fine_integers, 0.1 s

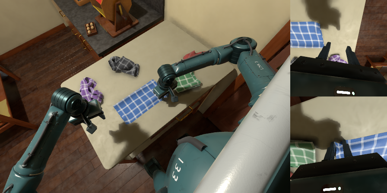R 391 -126 843, 0 1 -100, -4 100 1, 24. L 433 210 963, 2 1 -100, 17 98 1, 50. Base. Camera 153 85 1505, 41 -17 -90, -56 -83 -9
39089,-12633,84308,614,-31399,-87,2418,43259,21009,96341,2736,31108,176,4979,0,0,0

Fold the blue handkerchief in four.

39058,-12538,84008,614,-31399,-87,2018,43289,21019,96348,2737,31111,177,4979,5,-8,0
